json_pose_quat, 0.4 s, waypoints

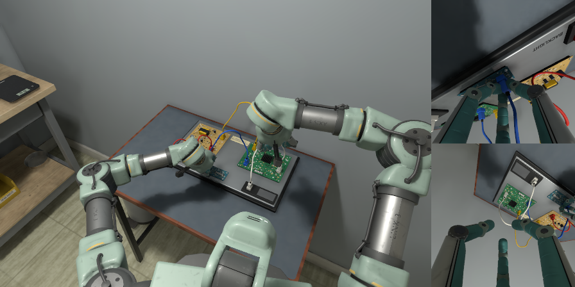R 533 -92 1155, 50 -21 -84, 37 93 -2, 36, tips 0 -26 146, 23 13 147, -23 13 147. L 621 133 906, 52 -13 -84, 33 94 5, 5, tips 0 14 149, 2 -6 144, -9 -6 146. Base. Camera -92 7 1744, 70 9 -71, 14 -99 1
{"right": {"position": [0.533, -0.092, 1.155], "rotation": [0.275, 0.176, 0.943, -0.061], "gripper": 0.036, "thumb": [0.000, -0.026, 0.146], "index": [0.023, 0.013, 0.147], "middle": [-0.023, 0.013, 0.147]}, "left": {"position": [0.621, 0.133, 0.906], "rotation": [0.279, 0.169, 0.945, -0.021], "gripper": 0.005, "thumb": [0.000, 0.014, 0.149], "index": [0.002, -0.006, 0.144], "middle": [-0.009, -0.006, 0.146]}, "base": [0.000, 0.000, 0.000]}

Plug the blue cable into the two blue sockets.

{"right": {"rotation": [0.276, 0.176, 0.943, -0.062], "thumb": [0.000, -0.027, 0.146]}, "left": {"position": [0.622, 0.135, 0.911], "rotation": [0.276, 0.166, 0.947, -0.021], "gripper": 0.019, "thumb": [0.000, -0.010, 0.133], "index": [-0.008, 0.015, 0.132], "middle": [0.002, 0.007, 0.137]}}
